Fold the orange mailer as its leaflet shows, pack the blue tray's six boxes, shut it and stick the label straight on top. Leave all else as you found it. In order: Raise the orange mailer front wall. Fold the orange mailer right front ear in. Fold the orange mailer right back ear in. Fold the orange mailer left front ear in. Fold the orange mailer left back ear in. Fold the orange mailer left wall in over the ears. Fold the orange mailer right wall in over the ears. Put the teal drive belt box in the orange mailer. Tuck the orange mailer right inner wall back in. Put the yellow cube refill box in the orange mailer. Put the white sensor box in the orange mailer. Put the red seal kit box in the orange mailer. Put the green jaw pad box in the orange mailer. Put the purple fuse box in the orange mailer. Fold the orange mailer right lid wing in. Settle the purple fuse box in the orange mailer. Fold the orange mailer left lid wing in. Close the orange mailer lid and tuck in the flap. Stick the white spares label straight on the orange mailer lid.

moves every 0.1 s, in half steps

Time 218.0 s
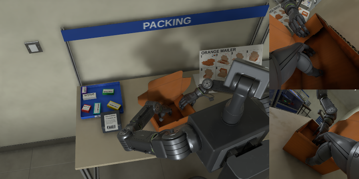C549 R568817484472595489411470465054t513507604i518573605m503573605r489572602l477574592e656758459 L534826473500600501418501443057t512496604i518426605m504427605r489425602l477424591e481760399

R501504502m500500501r500496500l500497500
R504508502501500497500t500508500i500495500m500498500r500495500l500495500
R505510504
R507512505t500508499i500495500m500497499r500499500l500497500
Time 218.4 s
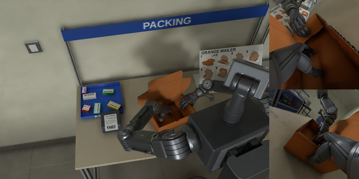C549 R568818484473596489411471465048t513511605i518570605m504572605r489569603l477569592e656758459 L534826473500600501418501443057t512496604i518426605m504427605r489425602l477424591e481760399

R507512505501500497500i500494500m500496500r500498499l500497500
R507514505t500505500i500493500m500496500l500497500
R507514505t500504500i500493500m500496500l500497500
R507510505501500502500t500504500m500496500l500497500
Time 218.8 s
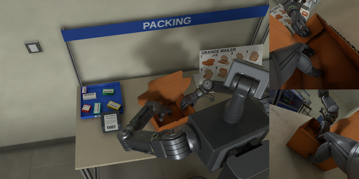C549 R570820485474596490411472465039t513517604i518567605m504569605r489568602l477565592e655759459 L534826473500600501418501443057t512496604i518426605m504427605r489425602l477424591e481760399

R507508505499500503500t500505500i500494500m500496500l500497500
R507506505499500505500t500505499i500493499m500496499l500497500
R507506505t501506499i500492499m500495499r500499500l500497500
R508504507499500505500t501507499i500491499m500495500l500499500
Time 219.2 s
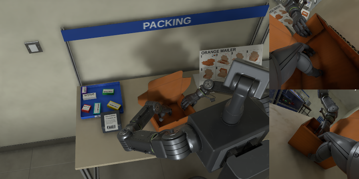C549 R571821485472595489412470465029t513522603i518564605m504565605r489567602l477563592e655759458 L534826473500600501418501443057t512496604i518426605m504427605r489425602l477424591e481760399

R508504507498500504500t501507499i499492499m500495500
R507502505498500504500t500508498i499491498m500495499r500499500l500499500
R506502503498500504500t500508498i499491498m500494499r500498500
R505500504t500508498i500491498m500495499
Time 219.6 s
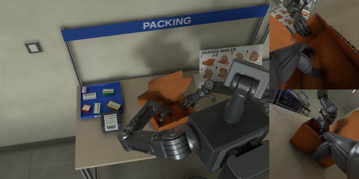C549 R572822486469594488412467465017t513529602i517558604m504559604r489566602l477562592e655760457 L534826473500600501418501443057t512496604i518426605m504427605r489425602l477424591e481760399

R506500506t501508498i500492499r500498500l500498500
R506500506499502503500t501509497i500491498m500496499
R505504504t501511496i500489498m500495499r500498500
R505510504t501512496i500488497m500494499r500498500l500497500
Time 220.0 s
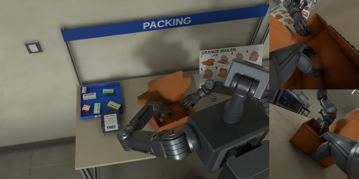C549 R572822486468594488413466465015t514530602i518557605m504558605r489564602l477562592e655760457 L534826473500600501418501443057t512496604i518425605m504426605r489425602l477424591e481760399

R505516504t501513495r500498500
R506522503t501514494i499487496m500493498r500498500
R507526505t501515494i499486496r500498500l500497500
R507528505497502499500t502517493r500497500l500498500
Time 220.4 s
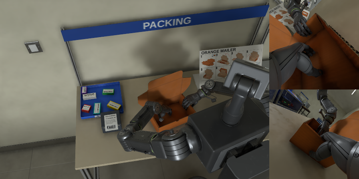C549 R572822486468594489413466464014t514531602i518557605m504558605r489562602l477563591e655761457 L534826472500600501418501443057t512495604i518425605m504426605r489425602l477424591e481760399

R507530505t501510497i500491498m500495499r500499500l500498500
R507532505t500501500i500498500m500499500r500501500l500499500
R507534505t500499500i500499500m500499500r500502500l500499500
Ri500499500m500499500
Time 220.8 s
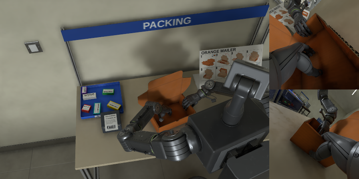C549 R572823486468594489413466464017t514530602i518559606m504559605r489562602l477566591e654761457 L534826472500600501418501442057t511495604i517425605m503425605r489425602l477424591e482760399

Rr500500499l500497501
Rr500498500l500497501
R509528504t500503500i499492498m500497499r500496501l501496501
Rt501518493i499484495m500492497r500492501
Rt504530484i499477492m500488496r501490499l501494501
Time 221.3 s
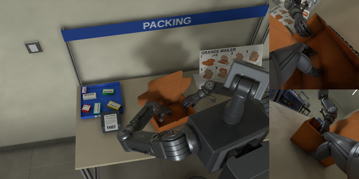C549 R572823486467594490413466464015t514531602i518558605m504559605r489559603l476568591e655761457 L534826472500600501418501442057t512495604i517424605m503425605r489425602l477424591e482760399

Rt504530483r501493498
R509524504r501492498
R509516504r500493498
R509508504
R509500504
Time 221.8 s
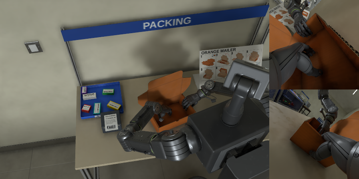C549 R572823486468594490413467464014t514531602i519557605m503558605r489559603l477567591e655761457 L534826472500600501418501443057t512495604i518425605m504425605r489425602l477424591e481760399

R509494504
hold
Rt504532481i498478492m500488496
Rt504533480
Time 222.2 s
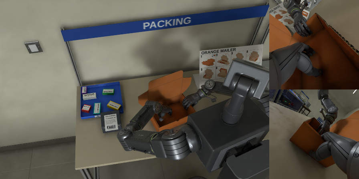C549 R572823486469594489413467464011t514531603i519554605m503555605r489556602l477566591e656761457 L534826473500600501418500443057t512495604i518424605m504425605r489425602l477424591e481760399

hold
Rt505534479l500496500
R505500501
R505510501
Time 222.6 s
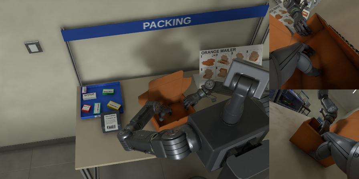C549 R572823486469594490412467464010t514531603i520553605m503554605r489555602l477564591e656761457 L534826473500600501418500443057t512494604i518424605m504425605r489425602l477424591e481760399

R505518501
R505528501
R505532501
R505532501t504533480i497480491m501490496r501495499l500496501
